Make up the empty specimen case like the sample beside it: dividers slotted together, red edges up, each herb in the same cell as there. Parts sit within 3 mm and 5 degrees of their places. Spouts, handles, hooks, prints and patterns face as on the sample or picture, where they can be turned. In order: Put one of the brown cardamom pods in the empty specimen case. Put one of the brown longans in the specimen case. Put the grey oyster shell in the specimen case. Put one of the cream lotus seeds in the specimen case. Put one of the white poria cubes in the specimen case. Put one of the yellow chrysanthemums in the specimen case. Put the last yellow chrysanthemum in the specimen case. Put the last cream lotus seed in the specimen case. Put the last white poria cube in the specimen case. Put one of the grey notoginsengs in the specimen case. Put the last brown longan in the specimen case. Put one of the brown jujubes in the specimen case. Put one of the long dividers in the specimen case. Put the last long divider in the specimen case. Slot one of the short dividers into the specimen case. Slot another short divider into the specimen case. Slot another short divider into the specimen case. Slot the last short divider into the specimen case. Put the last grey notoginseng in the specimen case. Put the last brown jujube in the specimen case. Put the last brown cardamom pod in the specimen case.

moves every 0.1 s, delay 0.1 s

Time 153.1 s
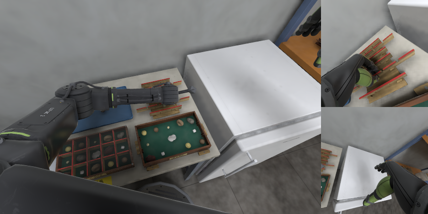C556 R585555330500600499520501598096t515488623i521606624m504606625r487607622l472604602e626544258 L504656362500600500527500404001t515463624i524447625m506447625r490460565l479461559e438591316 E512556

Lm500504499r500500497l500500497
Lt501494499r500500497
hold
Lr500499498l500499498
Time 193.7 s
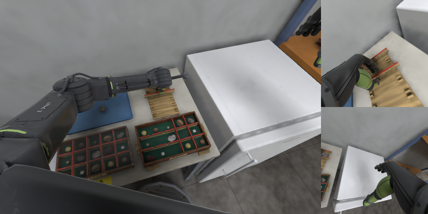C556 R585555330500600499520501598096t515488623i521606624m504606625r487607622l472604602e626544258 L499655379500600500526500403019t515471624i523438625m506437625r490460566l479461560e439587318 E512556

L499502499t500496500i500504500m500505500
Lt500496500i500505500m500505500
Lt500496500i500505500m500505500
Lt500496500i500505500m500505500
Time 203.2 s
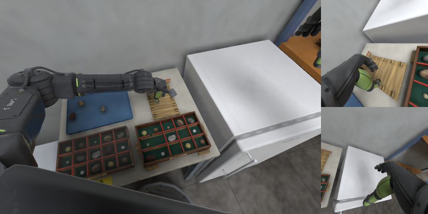C556 R585555330500600499520501598096t515488623i521606624m504606625r487607622l472604602e627544258 L499645363499600499461499408030t515476624i524431625m506431625r490460566l479461560e417578317 E512556

L494499533501481500500
L495499533501481500500
L495501532501481500500
L494501533501481500500
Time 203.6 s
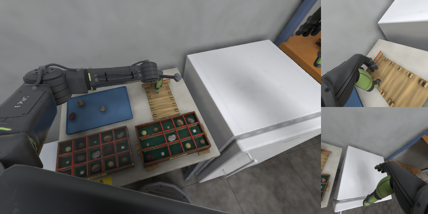C556 R585555330500600499520501598096t515488623i521606624m504606625r487607622l472604602e627544258 L498645378500600499489499401030t515476624i524431625m506431625r490460566l479461560e425579319 E512556

L494503533501481500500
L495503532501481500500
L495505529501484500500e534499505
L495506524501488500500
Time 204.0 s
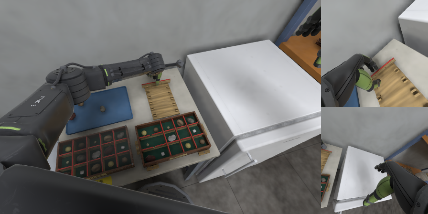C556 R585555330500600499520501598096t515488623i521606624m504606625r487607622l472604602e627544257 L496647392500600499517499401030t515476624i524431625m506431625r490460566l479461560e437580321 E512556

L497503514501493500500
hold
L498499499
hold
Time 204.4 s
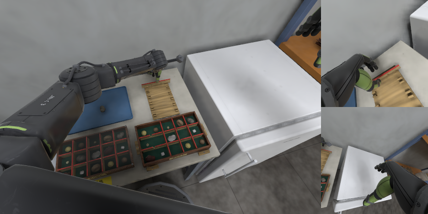C556 R585555330500600499520501598096t515488623i521606624m504606625r487607622l472604602e626544257 L495648397500600500526500403030t515476624i524431625m506431625r490460566l479461560e445580322 E512556

hold
hold
L500505499t500496500i500504500m500504500
L500511499
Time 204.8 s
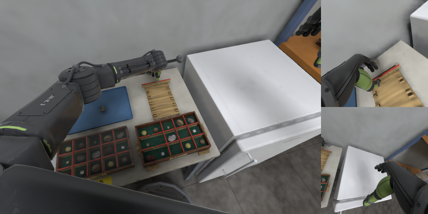C556 R585555330500600499520501598096t515488623i521606624m504606625r487607622l472604602e627544257 L495649397500600500525500403030t515476624i524431625m506431625r490460566l479461560e445580322 E512556

L499515498t500496500i500504500m500504500
L499514499t500496500i500504500m500504500
L499511499i500504500m500504500
L499506499t500497500i500505500m500504500
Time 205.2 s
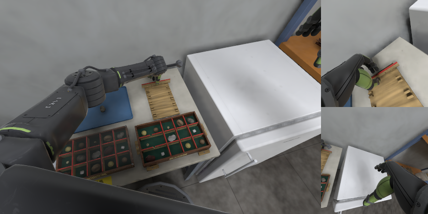C556 R585555330500600499520501598096t515488623i521606624m504606625r487607622l472604602e626544257 L495655397500600500525500403019t515470624i524437625m506437625r490460566l479461560e447583321 E512556

L499502499t500497500i500505500m500504500
Lt500496500i500505500m500504500
Lt500496500i499505500m500504500
Lt500496500i499505500m500504500
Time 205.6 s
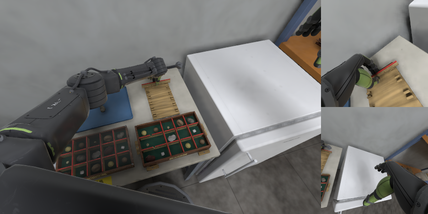C556 R585555330500600499520501598096t515488623i521606624m504606625r487607622l472604602e626544257 L495657397500600500525500403009t515466624i524443625m506442625r490460566l479461560e448584320 E512556

Lt500496500i500505500m500504500
Lt500496500i500505500m500504500
L499498499t499500500i500501500m500505500
Lt500497499i499502499m500500499r500500499
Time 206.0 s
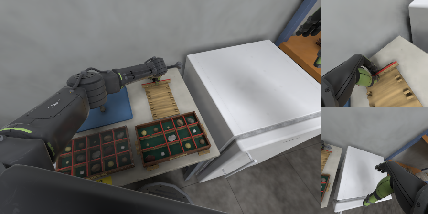C556 R585555330500600499520501598096t515488623i521606624m504606625r487607622l472604602e626544257 L495657397500600500525500403002t515463625i524447626m506446625r490460566l479461560e448584320 E512556

L499498499t500494498i499503498m500500499r500500497l500500498
hold
Lt500494498i499504499m500502499r500500497l500500497
Lr500500497
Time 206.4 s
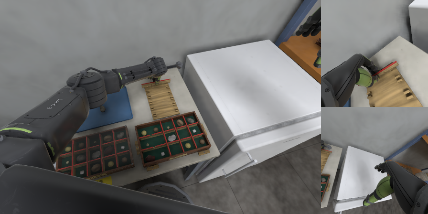C556 R585555330500600499520501598096t515488623i521606624m504606625r487607622l472604602e626544257 L495657397500600500525500403001t515463624i524447625m506446625r490460564l479461558e448583320 E512556

Lr500500497l501499498
Lt501495499l501499498
hold
Lr500499498l500499498
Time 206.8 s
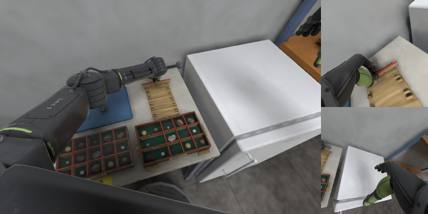C556 R585555330500600499520501598096t515488623i521606624m504606625r487607622l472604602e626544257 L495656397500600500525500403001t515463624i524447626m506446625r490460561l479460555e448583320 E512556

hold
hold
L499492499
L499484498500501500500
L499473496500503500500
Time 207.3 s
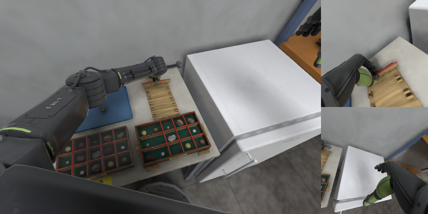C556 R585555330500600499520501598096t515488623i521606624m504606625r487607622l472604602e626544257 L495654397500600500525500403001t515463624i524447626m506446625r490459559l479459553e448583321 E512556

L498467491500505500500
L498472481500511499500e468487503
L498482470499517499500
L498491464499519500500
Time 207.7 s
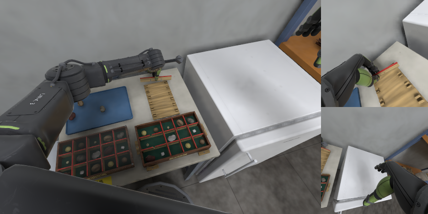C556 R585555330500600499520501598096t515488623i521606624m504606625r487607622l472604602e626544257 L494643391500600501513501401001t515463624i524448626m506446625r490459559l479459553e437578322 E512556

L498496462500519500500
L498499462500519500500
L498500462499519500500
L499500463499519500500e475495492
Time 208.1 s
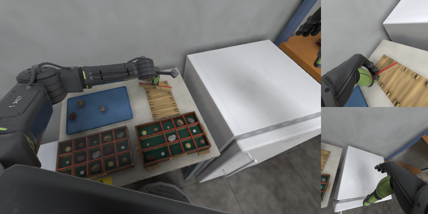C556 R585555330500600499520501598096t515488623i521606624m504606625r487607622l472604602e627544258 L494641376500600501485501401001t515463624i524448626m506446625r490459559l479459553e422577319 E512556

L499499463499520500500e477492493
L498499463499519500500
L498499462500519500500
L499499462500519500500
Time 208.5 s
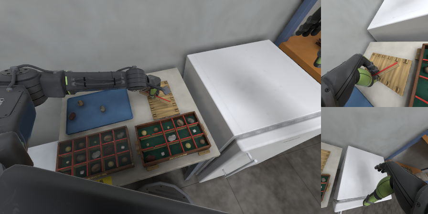C556 R585555330500600499520501598096t515488623i521606624m504606625r487607622l472604602e627544258 L494641360500600500457500410001t515463624i524448626m506446625r490459559l479459553e411575315 E512556

L499499463499519500500
L498500463499519500500
L498499463500519499500e486492493
L499499463500519499500e488492494
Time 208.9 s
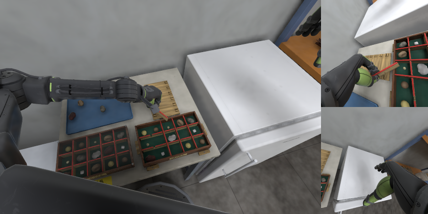C556 R585555330500600499520501598096t515488623i521606624m504606625r487607622l472604602e627544258 L493641344500600501433500426001t515463624i524448626m506446625r490459559l479459553e404574311 E512556

L499499464499519500500
L498499463499519500500
L498499463500519500500
L499501463500519500500
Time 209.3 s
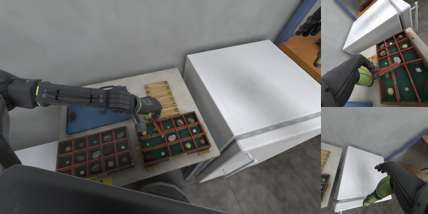C556 R585555330500600499520501598096t515488623i521606624m504606625r487607622l472604602e627544258 L493641328500600501415501448001t515463624i524448626m506446625r490459559l479459553e398571308 E512556

L499504464499518500500t501494498m500501500r499499500
L499510471499515500500
L499513479500511500500
L499509488500506500500
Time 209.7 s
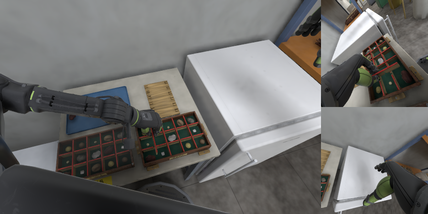C556 R585555330500600499520501598096t515488623i521606624m504606625r487607622l472604602e627544258 L492644315500600501404500471001t515462624i524448626m506446625r490458559l479459553e396571307 E512556

hold
hold
L500499500
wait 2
L500500500
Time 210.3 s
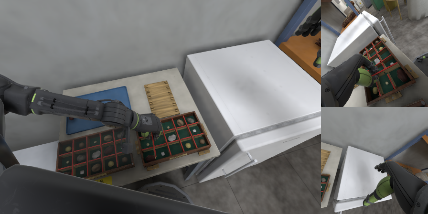C556 R585555330500600499520501598096t515488623i521606624m504606625r487607622l472604602e627544258 L492646313500600500404500474001t515462624i524448626m506446625r490458559l479459553e396572306 E512556

hold
hold
hold
L499501499501498498500
L499502499501496495500
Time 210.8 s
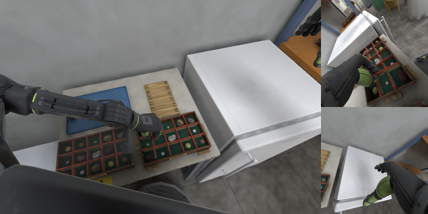C556 R585555330500600499520501598096t515488623i521606624m504606625r487607622l472604602e627544258 L492646313500600500404500474001t515462624i524448626m506446625r490458559l479459553e397572307 E512556

L498503498501495494500
L498503498502495495500
L498503499
L499503499500499499500
